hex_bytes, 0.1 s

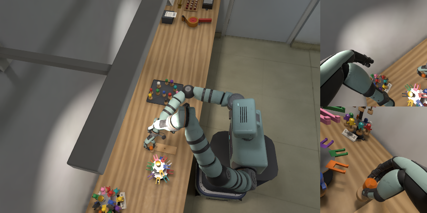R -141 1385 466, 13 93 -35, -94 1 -33, 20, tips 12 22 104, 18 54 105, 3 56 105. L -41 858 365, 0 100 0, 99 0 -11, 81, tips 13 10 103, 18 -89 104, 3 -90 105. Base. Camera 1498, -5 87 49, 100 6 0

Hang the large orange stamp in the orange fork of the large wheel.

8AC85C84982E7F378FED78008008008008008008008008007FC7FE801800800800000800800800800800800800800800800800800
